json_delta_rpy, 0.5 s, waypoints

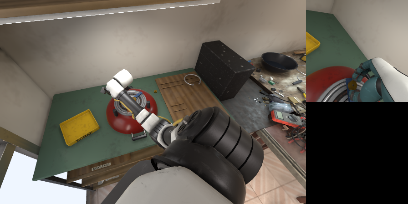R 543 -338 139, 0 0 -100, 98 -18 0, 27, tips 15 26 125, 24 68 125, 7 68 125, -10 40 63, -21 40 57. Base. Head -51 51. Camera 39 -64 732, 40 -49 -78, -78 -63 0

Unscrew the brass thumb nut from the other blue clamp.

{"arm": {"position": {"x": 0.5, "y": 0.1, "z": -4.0}, "rotation": {"roll": -0.5, "pitch": 0.2, "yaw": -61.5}, "thumb": {"thumb_x": 0.1, "thumb_y": -0.3, "thumb_z": 0.0}, "index": {"index_x": 0.0, "index_y": 0.1, "index_z": -0.1}, "middle": {"middle_x": 0.0, "middle_y": 0.2, "middle_z": 0.0}, "ring": {"ring_x": -0.1, "ring_y": -0.4, "ring_z": 2.7}, "little": {"little_x": 0.0, "little_y": -0.3, "little_z": 2.9}}, "base": {"forward": -0.1, "left": 0.0, "turn_left": 0.0}}
